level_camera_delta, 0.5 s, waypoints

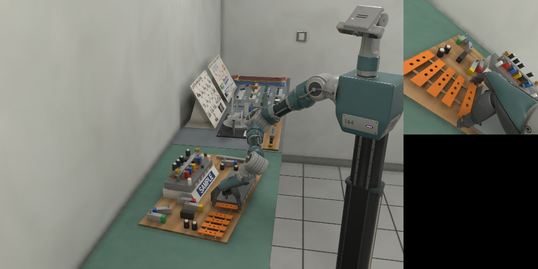R 92 913 1488, -1 100 1, -95 -2 30, 91, tips 15 -6 124, 24 100 125, 7 101 125, -10 42 58, -22 41 53. Base. Camera 959, 0 38 93, 100 1 0

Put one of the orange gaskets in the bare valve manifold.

R500430520500501499485t500506502i500496501m500499500r500500500l501499500 B500500501
